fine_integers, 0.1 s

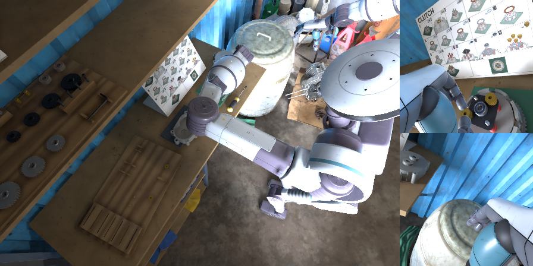R 299 -654 152, 0 0 -100, 94 -35 0, 119, tips 21 -14 152, 30 130 154, 6 130 155. L 656 -206 95, 0 2 -100, -85 -52 -1, 3, tips 24 -41 132, 27 -75 135, 9 -53 86. Base. Camera 324 556 1185, 23 -37 -90, -89 -44 -5
29884,-65397,15154,-25805,-17916,73,11900,2130,-1358,15191,2992,12958,15360,576,13026,15451,65593,-20649,9471,-27287,15256,93,296,2360,-4085,13240,2658,-7495,13501,902,-5346,8576,0,0,0

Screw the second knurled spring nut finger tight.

29925,-65352,15137,-25806,-17917,91,11900,2125,-1353,15192,2996,12954,15362,572,13023,15453,65755,-20518,9371,-22868,21482,30,0,2560,-5285,12840,2862,-6482,12981,902,-5346,8176,-3,-8,-1
